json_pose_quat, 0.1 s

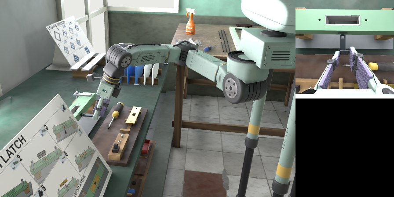R 741 -111 884, 37 -7 -93, -20 -98 -1, 27. Base. Camera 599 956 1419, -4 -91 -41, -100 4 1
{"arm": {"position": [0.741, -0.111, 0.884], "rotation": [0.016, 0.976, -0.100, 0.191], "gripper": 0.027}, "base": [0.000, 0.000, 0.000]}

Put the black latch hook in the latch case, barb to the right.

{"arm": {"position": [0.744, -0.112, 0.884], "rotation": [0.016, 0.976, -0.102, 0.191], "gripper": 0.017}}
